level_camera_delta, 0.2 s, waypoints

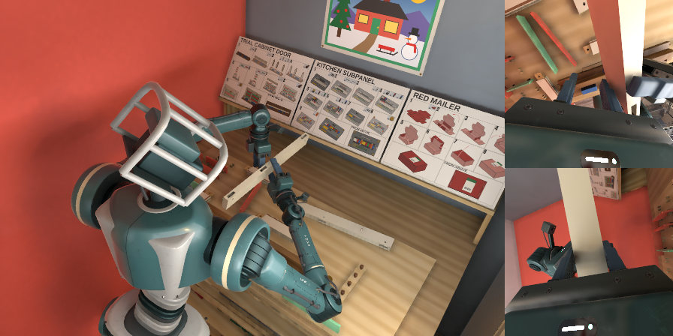R 92 870 1150, -31 -24 92, -16 97 20, 50. L 47 891 1173, 1 100 -7, 32 -7 -94, 42. Base. Camera 1154, 2 61 80, 100 -3 0

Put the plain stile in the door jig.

R486547508483500488490 L510490491499500497503 B500500500
